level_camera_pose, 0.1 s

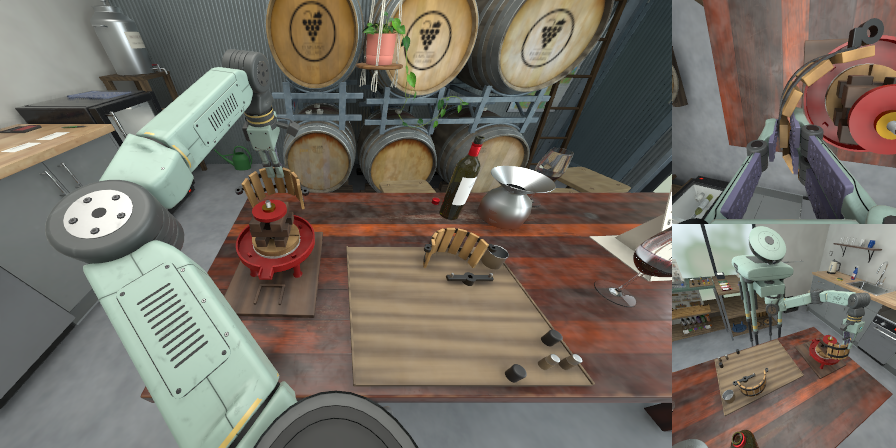R -172 293 592, 1 97 24, -3 24 -97, 13. Base. Head 0 40. Camera 554, 0 64 77, 100 0 0
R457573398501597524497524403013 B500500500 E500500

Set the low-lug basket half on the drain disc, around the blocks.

R457577395501598518497518402000
